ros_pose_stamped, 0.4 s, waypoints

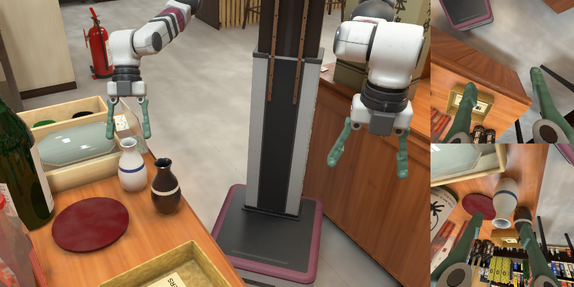R 360 -313 802, 48 16 -87, -31 95 0, 72. L 467 211 896, 0 0 -100, 0 100 0, 100. Camera 1074 118 1307, -80 -24 -55, -29 96 0
right_pose: {position: {x: 0.3598, y: -0.3126, z: 0.8018}, orientation: {x: -0.153, y: 0.954, z: 0.041, w: 0.256}}
right_gripper: {position: 0.0720}
left_pose: {position: {x: 0.4674, y: 0.2111, z: 0.8964}, orientation: {x: 0.000, y: 1.000, z: 0.001, w: 0.000}}
left_gripper: {position: 0.1000}

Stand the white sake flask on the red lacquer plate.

right_pose: {position: {x: 0.3743, y: -0.3076, z: 0.7773}, orientation: {x: -0.154, y: 0.954, z: 0.039, w: 0.256}}
right_gripper: {position: 0.0311}
left_pose: {position: {x: 0.4670, y: 0.2121, z: 0.8963}, orientation: {x: 0.000, y: 1.000, z: 0.000, w: 0.000}}
